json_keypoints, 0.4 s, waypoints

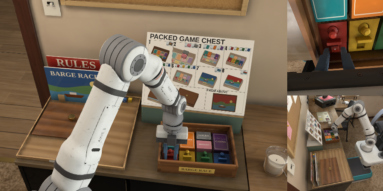R 404 -260 54, -20 -1 -98, 5 -100 0, 25. Base. Camera -395 -282 1007, 76 12 -64, 15 -99 0
{"arm": {"points": [428.2, -259.0, 171.6, 403.0, -237.9, 54.1, 405.2, -282.7, 54.1]}, "base": [0.0, 0.0, 0.000]}

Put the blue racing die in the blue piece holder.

{"arm": {"points": [486.2, -223.8, 234.0, 455.9, -211.9, 116.4, 467.2, -255.2, 117.6]}, "base": [0.0, 0.1, 0.000]}
